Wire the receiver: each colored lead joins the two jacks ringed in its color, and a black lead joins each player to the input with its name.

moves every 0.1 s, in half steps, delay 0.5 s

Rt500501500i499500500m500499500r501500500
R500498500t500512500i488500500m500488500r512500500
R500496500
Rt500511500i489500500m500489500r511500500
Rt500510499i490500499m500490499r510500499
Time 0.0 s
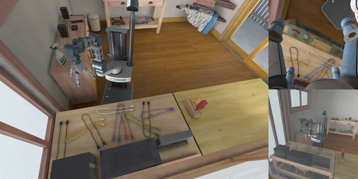C555 R405699415500600500600500492160t500407658i593500658m500593658r407500658e427656480

Rt500511500i489500500m500489500r511500500
Rt500511500i489500500m500489500r511500500
Rt500512500i489500500m500489500r511500500
Rt500511500i489500500m500489500r511500500
Rt500511500i489500500m500489500r511500500
R500492500t500512500i489500500m500489500r511500500e500492500
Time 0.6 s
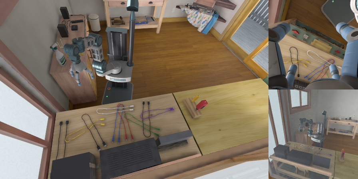C555 R405698415500600500600500492135t500423658i578500658m500578658r422500658e427656480

R500476500t500512500i489500500m500489500r511500500e500476500
R500460500t500512500i489500500m500489500r511500500e500462500
R500452500t500512500i488500500m500488500r512500500e500456500
R500454500t500512500i488500500m500488500r512500500e500456500
R500464500t500513500i487500500m500487500r513500500e500458503
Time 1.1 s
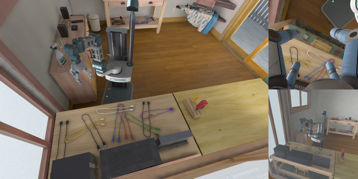C555 R405698415500600500600500492102t500441658i562500658m500562658r438500658e427656480

R500480500t500513500i487500500m500487500r513500500e500472503
Rt500508500i487500500m500487500r513500500
Rt500506500i488500500m500488500r512500500
Ri494500499m500494499r506500499
Rt500503499i497500499m500497499r503500499
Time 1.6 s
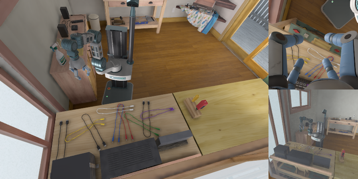C555 R405689415500600500600500492070t500458658i547500658m500547658r453500658e427647480

Rt500501500i498500500m500498500r502500500
hold
B501500504
Ri499500500m500499500r501500500 B501500511
B502500519
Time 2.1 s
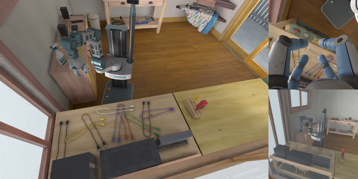C555 R405686415500600500600500492040t500471658i530500658m500530658r470500658e427644480

B503500526
B504500532
R501500498 B505500537
B506500543
B506500549
B507500555
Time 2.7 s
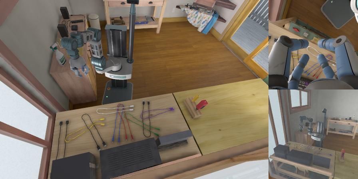C555 R408686413500600500600500495037t500472658i528500658m500528658r472500658e428644479

R502498501 B508500559
B508501564
R503500500 B508501568
B509501572
B510501575
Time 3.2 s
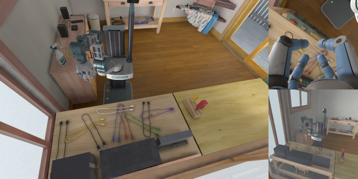C555 R424686403500600500599500510037t500472658i528500658m500528658r472500658e433644471

B510501578
B510501581
B511501582
B511501584
B511501584
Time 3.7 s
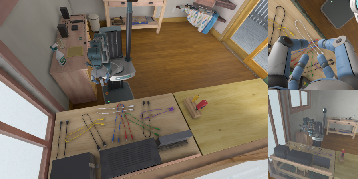C555 R456686392500600500593500537037t500472658i528500658m500528658r472500658e448644459

B511501585
B511501584
B510501583
B510501581
B510501580
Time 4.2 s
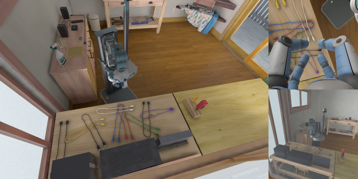C555 R494686390500600500577500564037t500472658i528500658m500528658r472500658e466644452

B510501577
B510501574
B509501570
B508501566
B508501562
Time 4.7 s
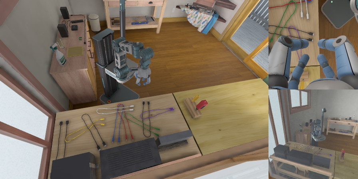C555 R532686401500600500553500585037t500472658i528500658m500528658r472500658e486644450

B507501557
B507501552
R498500499 B506501546
B505501541
B504501535
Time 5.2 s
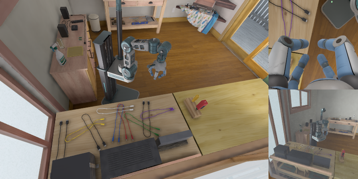C555 R560686419500600500529500596037t500472658i528500658m500528658r472500658e502644454

B504501529
B503501522
B502501515
R497500498 B501501508
hold
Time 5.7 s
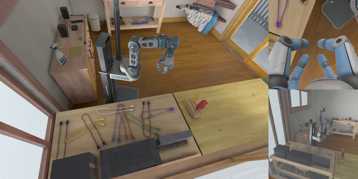C555 R575686433500600500512500599037t500472658i528500658m500528658r472500658e511644458

B499501498
B499501493
R500498500 B500501489
B501501484
B500501480
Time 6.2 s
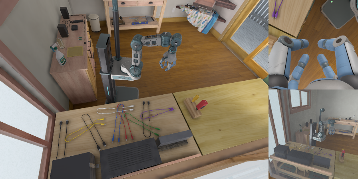C555 R580686441500600500505500600037t500472658i528500658m500528658r472500658e515644460

B500501476
R498500499 B500501473
B501501469
B501501465
B500501461
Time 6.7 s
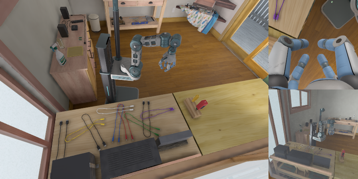C555 R578686437500600500508500600037t500472658i528500658m500528658r472500658e513644459

B500501458
B501501456
R500500500 B501501452
B501501447
B501501444
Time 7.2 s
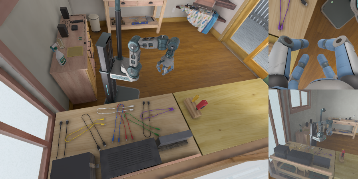C555 R572686427500600500518500598037t500472658i528500658m500528658r472500658e510644456

B501501442
B501501439
B501501436
B502501433
B502501431
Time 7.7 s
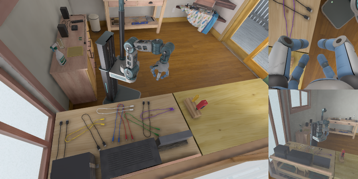C555 R559686412500600500535500594037t500472658i528500658m500528658r472500658e502644451

B501501428
R498500499 B501501425
B502501424
B502501422
R500500500 B502501419
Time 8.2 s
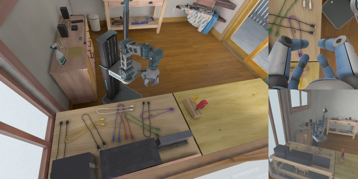C555 R535686394500600500558500581037t500472658i528500658m500528658r472500658e489644446

B502501418
B502501417
B502501415
B502501414
B502501413
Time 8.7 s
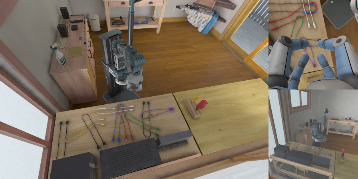C555 R507686383500600500577500564037t500472658i528500658m500528658r472500658e478644445

B503502413
B503502412
B502502411
B502502411
B502502412
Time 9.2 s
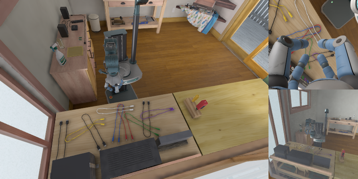C555 R467686380500600500594500533037t500472658i528500658m500528658r472500658e460644449

B502502412
B502502412
B502502413
B501502414
B501502415
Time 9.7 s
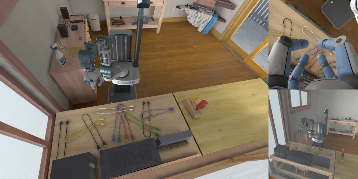C555 R434686389500600500600500504037t500472658i528500658m500528658r472500658e449644456

B502502417
B502502418
B501502419
B501502421
B501503424
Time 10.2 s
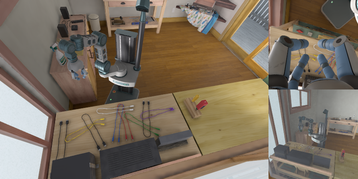C555 R403686409500600500596500471037t500472658i528500658m500528658r472500658e438644467

B502503425
B502503428
B502503430
B501503432
B502503436
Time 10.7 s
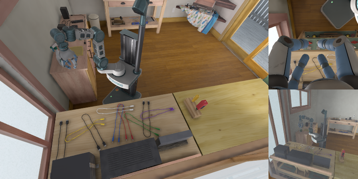C555 R379686439500600500581500441037t500472658i528500658m500528658r472500658e432644484

B503503440
R500500497 B503503442
B503503443
B503503447
B503503451
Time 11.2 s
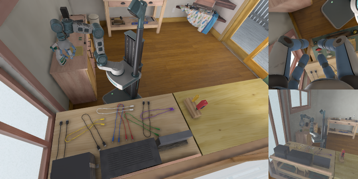C555 R369686468500600500562500421037t500472658i528500658m500528658r472500658e431644497

B502503454
B502504458
B502504462
B502504466
R501500498 B502504469
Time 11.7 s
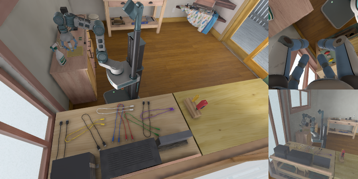C555 R366686490500600500546500411037t500472658i528500658m500528658r472500658e432644505

B502504473
B501504476
R498500499 B501504480
B501504485
B501504490
